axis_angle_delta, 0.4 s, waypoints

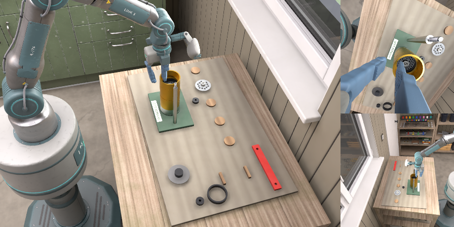R 505 154 222, 1 0 -100, 95 30 1, 28. Base. Camera 492 -837 1182, 3 64 -77, 100 -4 0

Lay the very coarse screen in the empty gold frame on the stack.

position: 1.5 1.1 3.8; rotation: 0.00 0.00 1.00 2.0
base: 0.0 0.0 0.0
